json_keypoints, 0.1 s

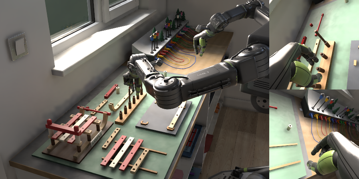R 442 -187 185, 0 0 -100, 91 -41 0, 7, tips 15 31 124, 15 62 125, 6 44 74, -10 40 66, -22 39 60. L 553 230 97, 0 -2 -100, -82 58 -2, 28, tips 15 -25 125, 24 -68 125, 7 -68 125, -10 -40 66, -21 -39 59. Base. Camera -234 1235 763, 55 -70 -46, -79 -61 -2
{"right": {"points": [441.5, -186.9, 305.2, 429.6, -181.4, 185.2, 454.2, -192.6, 185.3], "thumb": [14.8, 30.9, 124.2], "index": [15.4, 62.1, 125.3], "middle": [6.2, 43.6, 74.4], "ring": [-10.0, 40.0, 65.9], "little": [-21.7, 39.2, 59.5]}, "left": {"points": [552.5, 232.6, 217.0, 533.1, 243.5, 96.7, 572.4, 215.8, 97.4], "thumb": [14.9, -25.1, 124.8], "index": [23.6, -68.5, 125.5], "middle": [6.5, -68.0, 125.2], "ring": [-9.9, -40.1, 65.9], "little": [-21.1, -38.7, 59.2]}, "base": [0.0, 0.0, 0.000]}

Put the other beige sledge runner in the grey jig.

{"right": {"points": [441.5, -187.3, 305.5, 429.5, -181.5, 185.5, 454.3, -192.9, 185.6], "thumb": [14.9, 30.8, 124.6], "index": [15.3, 62.7, 125.6], "middle": [6.2, 43.5, 74.5], "ring": [-10.1, 40.0, 65.9], "little": [-20.8, 39.5, 59.4]}, "left": {"points": [566.6, 234.8, 219.5, 545.6, 243.9, 99.3, 588.6, 222.7, 99.8], "thumb": [14.9, -24.9, 124.8], "middle": [6.5, -67.2, 125.2], "ring": [-9.9, -40.2, 65.9], "little": [-20.7, -38.7, 59.2]}, "base": [-0.1, -0.1, 0.000]}
